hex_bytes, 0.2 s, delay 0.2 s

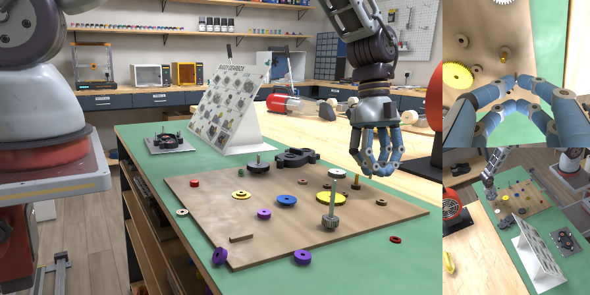R 325 224 630, 6 97 -25, 97 0 24, 1, tips 19 -8 146, 18 9 146, -18 5 145, -18 -6 145. Base. Camera 289, 0 27 96, 100 0 0

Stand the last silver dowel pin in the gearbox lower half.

9B561A71D8258028AFFFF800800800800800800800800800800800800800800800
